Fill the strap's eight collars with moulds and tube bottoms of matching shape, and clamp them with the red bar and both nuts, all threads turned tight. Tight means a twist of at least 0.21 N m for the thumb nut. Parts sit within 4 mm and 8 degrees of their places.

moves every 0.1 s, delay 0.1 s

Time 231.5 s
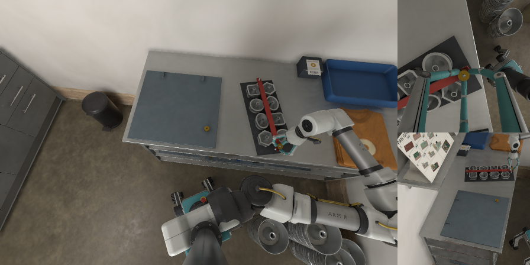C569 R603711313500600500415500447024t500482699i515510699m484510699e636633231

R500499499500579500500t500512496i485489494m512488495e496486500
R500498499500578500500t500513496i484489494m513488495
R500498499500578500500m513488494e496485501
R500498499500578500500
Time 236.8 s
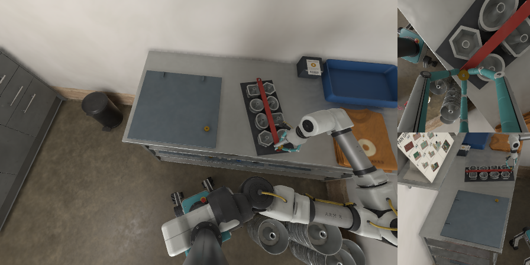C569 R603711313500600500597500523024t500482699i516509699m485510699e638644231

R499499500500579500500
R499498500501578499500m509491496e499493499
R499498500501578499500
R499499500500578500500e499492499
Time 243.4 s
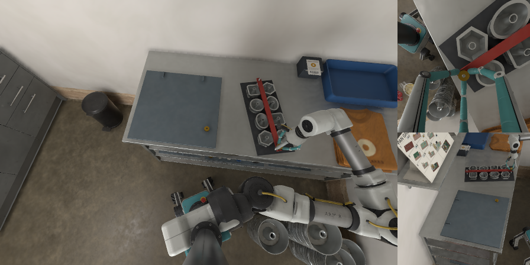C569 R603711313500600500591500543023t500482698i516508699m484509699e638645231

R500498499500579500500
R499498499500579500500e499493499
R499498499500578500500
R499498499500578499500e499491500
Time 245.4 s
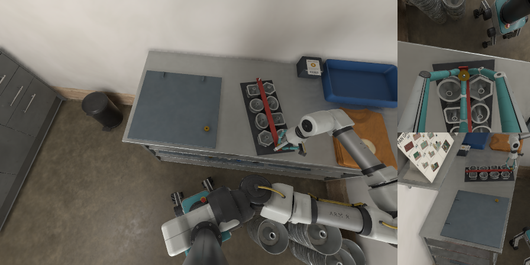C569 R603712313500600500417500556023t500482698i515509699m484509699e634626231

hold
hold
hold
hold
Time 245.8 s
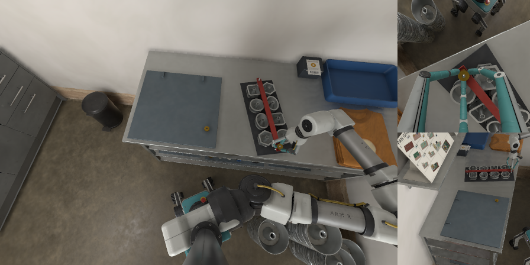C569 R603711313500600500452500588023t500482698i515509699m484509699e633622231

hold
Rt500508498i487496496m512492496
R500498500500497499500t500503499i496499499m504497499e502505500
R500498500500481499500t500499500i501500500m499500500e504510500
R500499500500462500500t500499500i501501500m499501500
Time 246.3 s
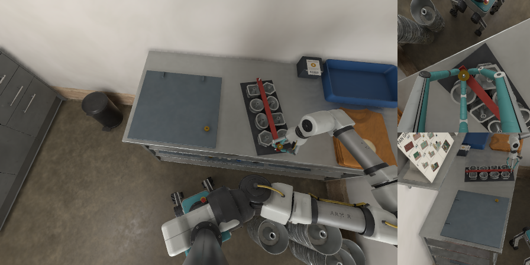C569 R603711313500600500453500588024t500482699i516509699m484509699e634622231

R500499500500446500500t500499500i501501500m498501500
R499499500500439500500t500498500i501501500m498502500e505516500
R499499499500436500500
R499499499500436500500t500501501i498498500m503499500
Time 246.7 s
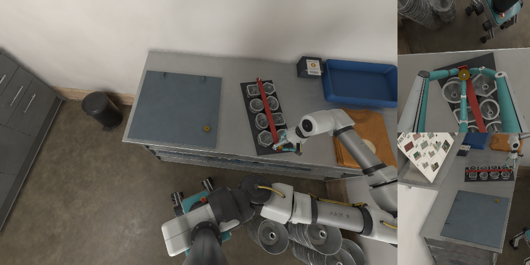C569 R603711314500600500419500558029t500479699i518511699m482510699e635626231

R499499499500435500500t500503501i497497500m504498500e504514500
R499499500500438500500t500504500i496497500m504498500
R499499500500454499500t500502499i497497499m503499499
R499499499500477499500t500507497i490493496m510496496
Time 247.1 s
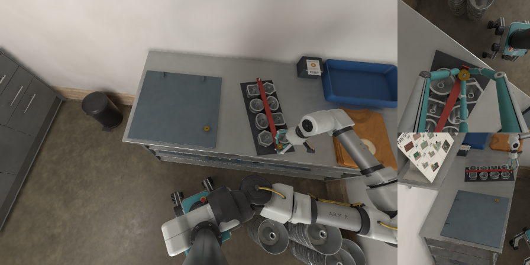C569 R603711314500600500400500494026t500481700i517511700m483508700e636630231

R499499499500508500500t500510496i485490494m515493494e500501500
R499499499500534500500t500507498i488492495m511495496
R500498499500552500500m511496496e498493499
R499498499500561500500
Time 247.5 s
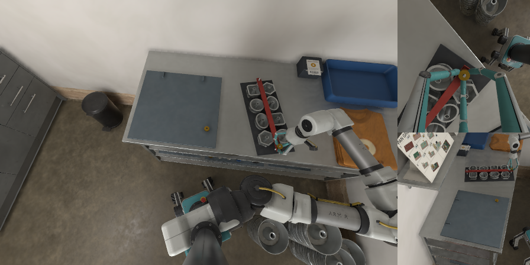C569 R603712314500600500401500485023t500483698i516510699m484508699e636631231

R499498499500564500500i487492495m511495496e498490499
R499498499500565500500t500507498m511494496
R499498499500565500500i486493495
R499498499500562500500t500508497i485493495m512494496e497488500
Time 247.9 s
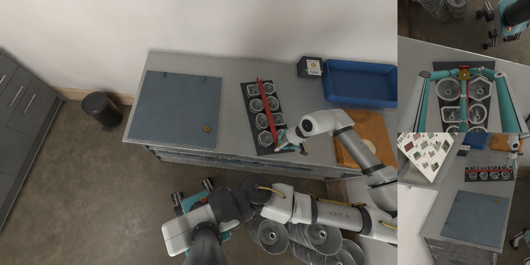C569 R603712314500600500413500549023t500482699i517510699m485508698e635627231

R499498499501545500500
R499498499501527500500t500509497
Ri485492495
Ri484492495m513494496
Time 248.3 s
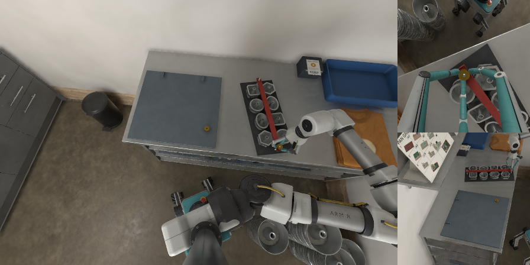C569 R603712314500600500451500587023t500482698i517510699m485507698e634624231

Ri484492494
Rt500510497i483492494m513493495
Rt500508498i487494496m510495497
Rt500502499i496498499m504498499
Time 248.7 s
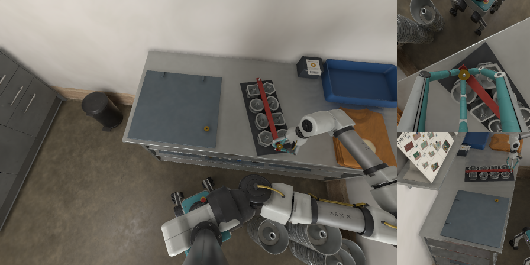C569 R603712314500600500454500589023t500482698i516510699m485507699e634623230

Rt500499500i501500500m500501500
Rt500499500i501501500m499501500
R498497500t500498500i501501500m499501500
R496487501t500498500i502501500m498501500
R491476504500498500500t500494500i505503500m494504500
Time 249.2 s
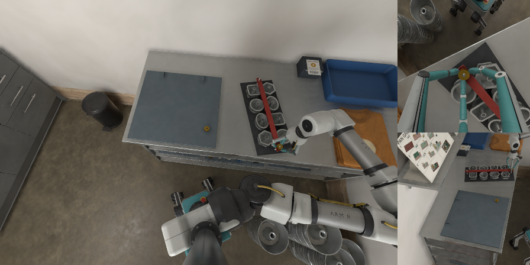C569 R603711314500600501454499589028t500479698i518511699m483508699e634623230

R478472512500487500500t500494501i505503500m494505500
R463476521500473500500i504502500e509506540
R450485529500461500500e513515560
R442492533499453500500t500499500e513522574
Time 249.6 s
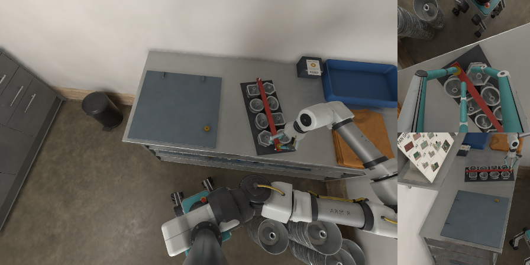C568 R597704318500600501440500580041t500473699i524514700m477513699e635623235

R438496534500450500500e510527581
R435498532500449500500e504532587
R433499530500449500500
R431499525500448500500
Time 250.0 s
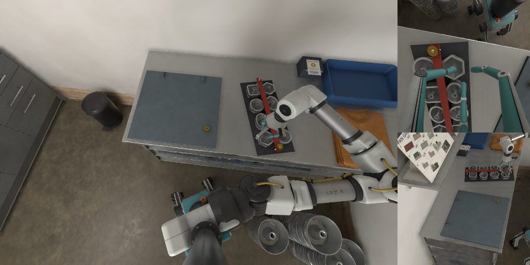C569 R578703328500600500408500539042t500472699i524514700m476513699e638630259

R430499521500448500500
R429499517500448500500
R428499513501449500500
R427499511501449501500
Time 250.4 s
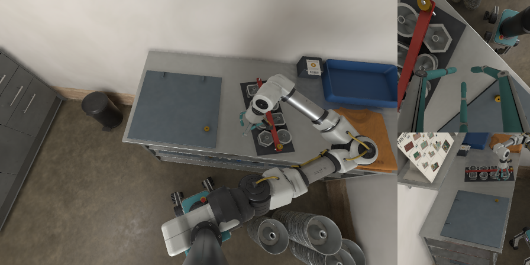C569 R557703335501600499401500484042t500472699i524514700m476513699e633645289

R426498509500449501500e446545578
R426498508500448501500e442530570
R427498507500448500500e442513562
R428499507501448500500e444497553
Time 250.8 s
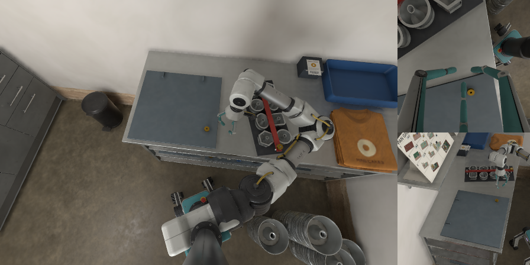C569 R535703338500600499424499435042t500472699i524514700m476513699e617660315

R432504506501450500500e448487544
R439511506501453500500e456482534
R456519504501463500500e473489520
R473524502500474501500e488497508
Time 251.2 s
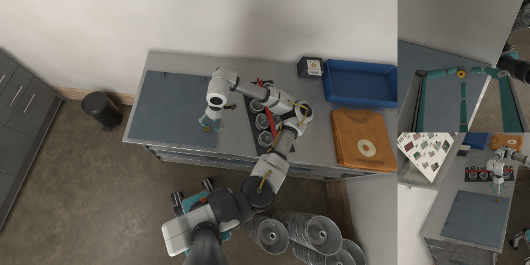C569 R515705340501600500468500405042t500472699i524514700m476513699e600658331

R488519500500485501500e498503501
R495512499
R498504499
hold
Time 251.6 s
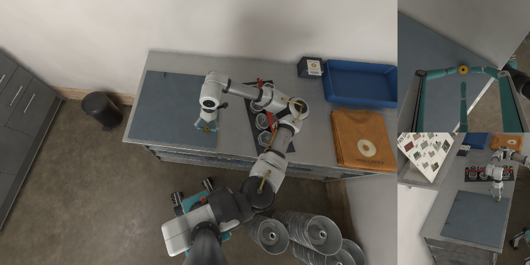C569 R510711341500600500485500401042t500472699i524514700m476513699e596658334

hold
hold
R500510499501494500500
R501521499501488500500
R501528499500488500500
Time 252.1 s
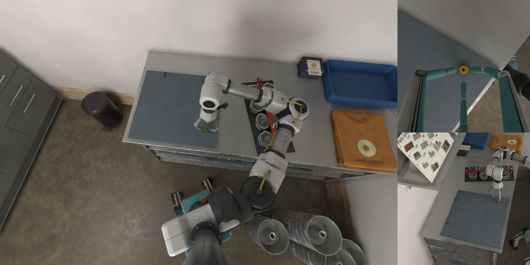C569 R510712341500600500488500401042t500472699i524514700m476513699e596658334

R501527499500491500500
R500519499
R499510499
R499503499
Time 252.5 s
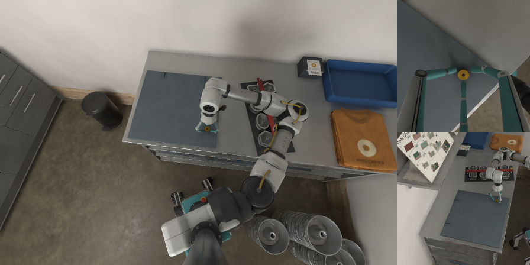C569 R510720341500600500498500400042t500472699i524514700m476513699e597661333

Rt500502500i497499500m502499500
Rt500508500i493496500m507496500
Rt500511500i490494500m510495500
Rt500502499i497498499m503499499
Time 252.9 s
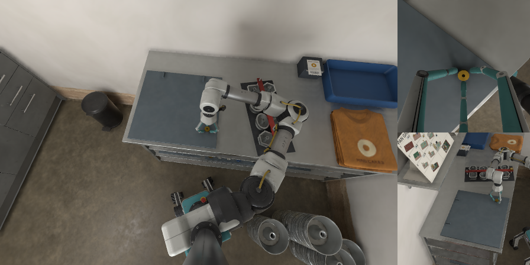C569 R510721341500600500498500400032t500478699i519511700m481511699e597662332

Rt500505498i492496497m507496497
Rt500509497i488493495m511493496
Ri487493496m512493497
Rm512494497
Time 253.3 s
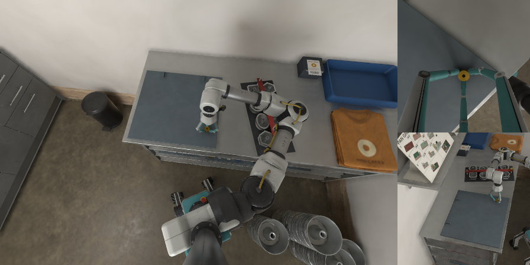C569 R510721341500600500498500400024t500481698i516509698m484509698e597662332

Rm512494496
hold
hold
R499487499
R500474499500498500500
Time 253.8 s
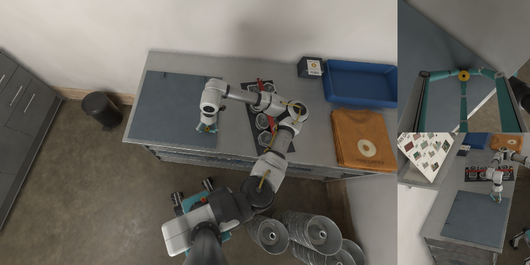C569 R510721341500600500498500400024t500481698i516509699m484509699e597662332

R501460500500491500500
R504454502500482500500
R511454510500472500500
R521459520500464500500
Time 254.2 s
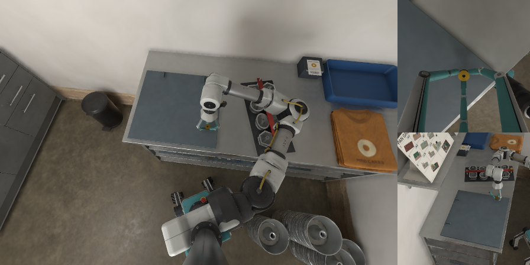C569 R511712342500600500505500400024t500481698i516509699m484509699e597659333

R534470531500458499500
R544481541500453500500
R550491547500450500500
R553496550500448500500e529495477
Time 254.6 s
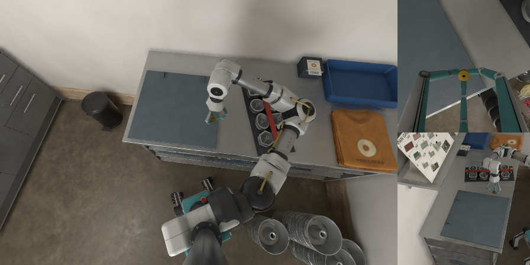C569 R519701350500600500545500411024t500481698i516509699m484509699e601655330

R554498550501448500500
R554498550501448500500
R554498550501447500500
R553498550501447500500
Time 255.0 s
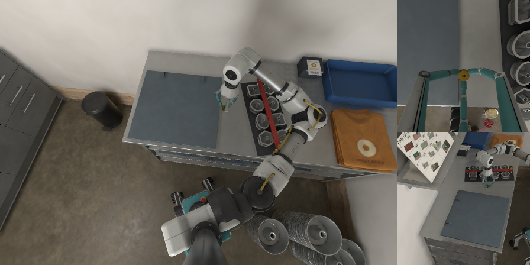C569 R535701366499600499585500447024t500481698i516509699m484509699e609654324

R553499551501447499500m513495496
R553498550501447499500
R554498550501447500500
R554498550501447500500
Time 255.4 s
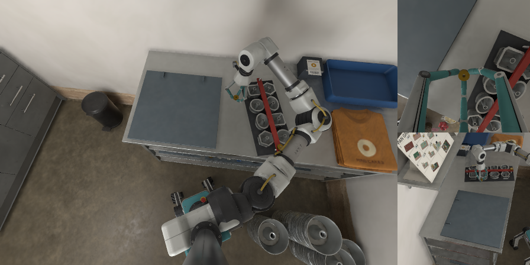C569 R552701382500600499600500500024t500481698i516509699m485510699e611653321

R554498550501447500500
R553498550502447500500
R553498550501447499500
R553499549501448499500
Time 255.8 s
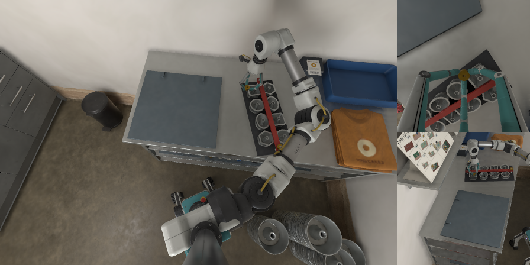C569 R568701398499600499585501553024t500481698i516509699m485510699e610652323

R550498547501450499500
R545499542501455499500
R535504533501465499500
R524510522501475499500m512493496
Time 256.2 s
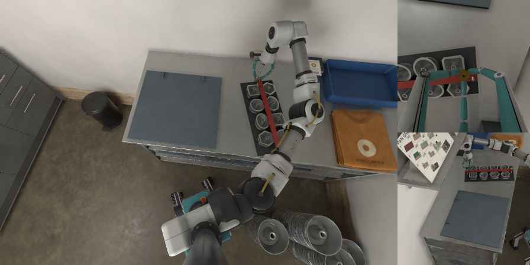C569 R584701413499600499546501589024t500481698i516509699m485510699e603650328

R513510512
hold
hold
R499499498501499500500
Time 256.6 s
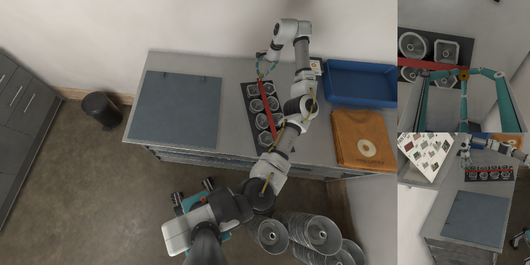C569 R591704420500600499526501597024t500481698i516509699m484510699e598649331

R499498498
hold
hold
R499503497
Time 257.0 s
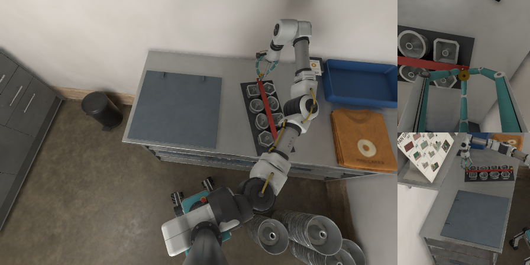C569 R591704420500600500525500597024t500481698i516509699m484510699e598649331

R500507497
R500510496
R500509497t500507498i487495496m512493495
hold
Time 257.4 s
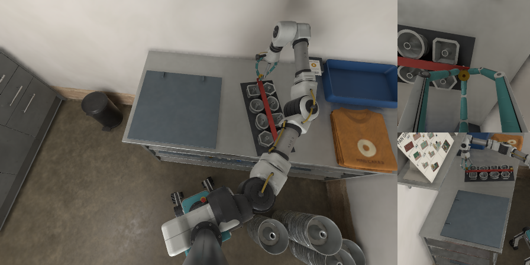C569 R591707419500600500525500597024t500481698i516509699m484509699e599650331

R499502498
hold
Ri488494496m513495496
hold
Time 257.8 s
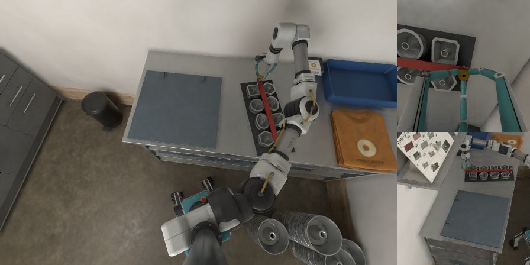C569 R591708419500600500525500597024t500481698i515510699m484509698e600651331

hold
R499501498
R499503498
R499506498
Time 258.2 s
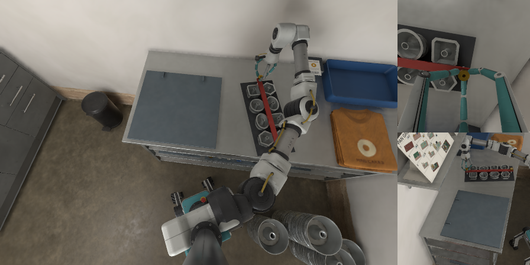C569 R591708419500600500525500597024t500481698i516510699m484509698e600651331

R499506498500504500500
R499504498500523500500
R499501498500545500500
R499499499501563500500
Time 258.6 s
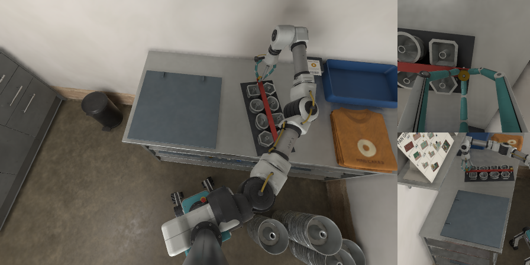C569 R591710419500600500536500593024t500481698i516509699m485510699e600652331

R499499499501573500500
R499499499500576500500t500504499i491498497m508495497
R499499499500578500500i491499498
R499499499500578500500
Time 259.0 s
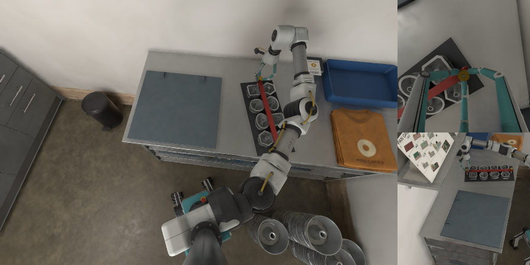C569 R591710420500600500590500544024t500481698i516508699m485511699e600652331

R499499499500578500500m508494497
R499499498500578500500t500503499
R499499499500578500500i491499498m508493497
R499499499500578500500
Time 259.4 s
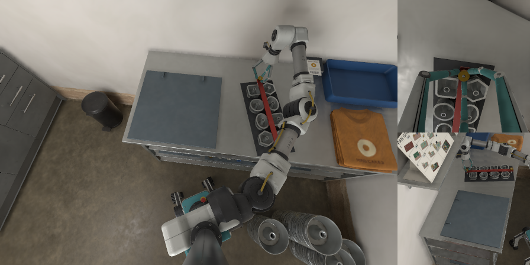C569 R591711420500600500593500463024t500481698i516509699m484511699e599653331

R499499499500577500500t500504499i489499497m510492496
R499499498500577500500t500505499i488498497m511491496
R499499498500577500500t500506498i487496496m513490495
R499499498500578500500
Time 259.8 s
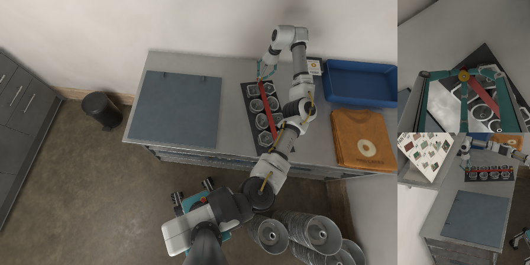C569 R591711420500600500536500407024t500482698i515509699m484511699e599653331

R499499499500578500500
R499499499500578500500i486497496
R499499499500578500500e496498503
R498499499500578500500t500505499
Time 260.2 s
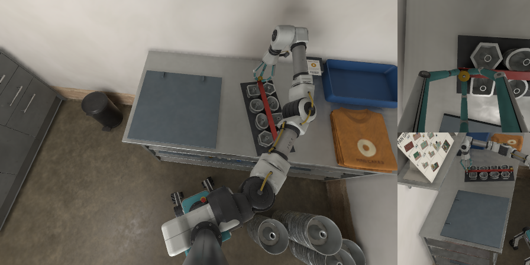C569 R591711420500600500456500410024t500482698i515509699m484511698e599654331

R498499499500578500500
R499499499500578500500
R499499499500578500500
R499499499500578500500
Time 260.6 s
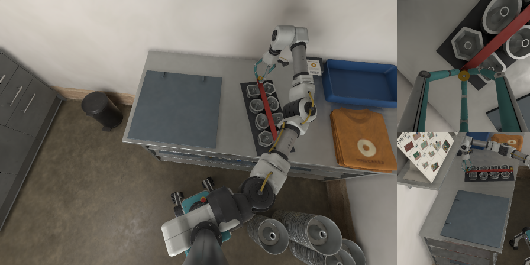C569 R591711420500600500404500472024t500482698i516509699m485510698e599653331

R499499499500578500500i485498495m511490495
R499499499500578500500
R499499499500577499500
R499499499500577499500
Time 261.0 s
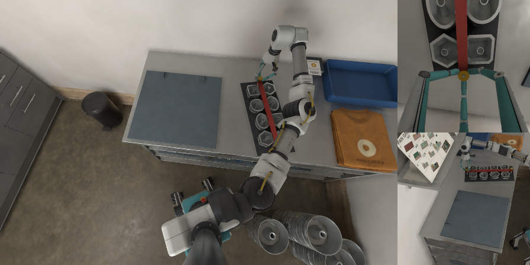C569 R591711420500600500415500552024t500481698i515509698m484509698e599654331

R499499499501574500500t500507498i486499496
R500499499501555500500
R500499498501533500500
hold
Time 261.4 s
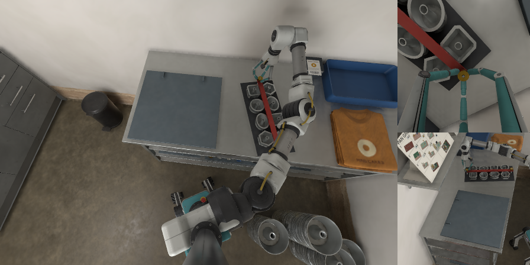C569 R591711420500600500470500595024t500481698i515509698m484509698e599654331

hold
hold
hold
Rt500505499i491499498m510494497
R500499499500496500500t500502499i497500499m503498499
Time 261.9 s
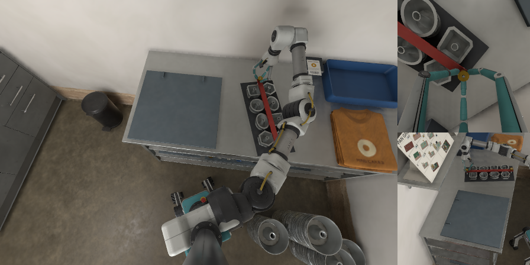C569 R591711419500600500477500597024t500481698i515509698m483509698e600655331

R500499499500477500500t500499500i501500500m499500500
R500499499500454500500t500499500i501501500m499500500
R500499499500436500500t500499500i501501500m499501500
R500498498500426500500
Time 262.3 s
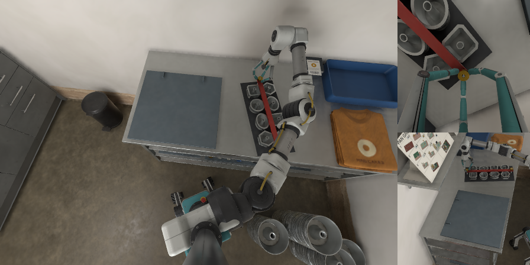C569 R591711420500600500452500588027t500479698i516510699m482509698e600654331

R499498498500423500500
R499497498500422500500
R499498498500422500500i499498499
R499498498500422500500
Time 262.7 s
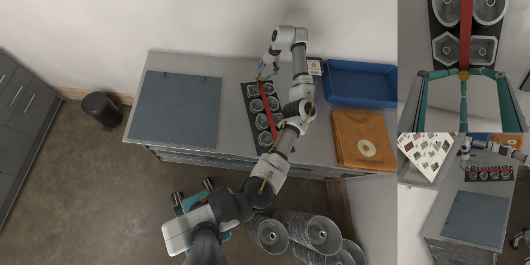C569 R591711420500600500403500526029t500479698i517511699m482510698e599654331

R499498498500422500500
R500498498501422500500
R500498498501421500500i499499500
R499498498501421500500i499499500
